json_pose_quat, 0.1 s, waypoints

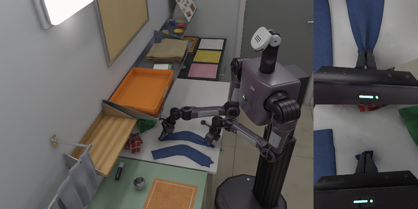R 574 -281 18, 50 0 -86, 1 -100 0, 3. L 286 -136 16, 14 -20 -97, -82 -57 0, 4. Base. Camera 787 1089 1324, -12 -80 -59, -97 21 -8
{"right": {"position": [0.574, -0.281, 0.018], "rotation": [0.001, 0.966, 0.006, 0.260], "gripper": 0.003}, "left": {"position": [0.286, -0.136, 0.016], "rotation": [0.057, 0.879, -0.461, 0.109], "gripper": 0.004}, "base": [0.000, 0.000, 0.000]}

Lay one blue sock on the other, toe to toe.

{"right": {"position": [0.573, -0.281, 0.016], "rotation": [0.000, 0.966, 0.006, 0.257], "gripper": 0.000}, "left": {"position": [0.285, -0.135, 0.012], "rotation": [0.055, 0.880, -0.459, 0.110], "gripper": 0.006}}
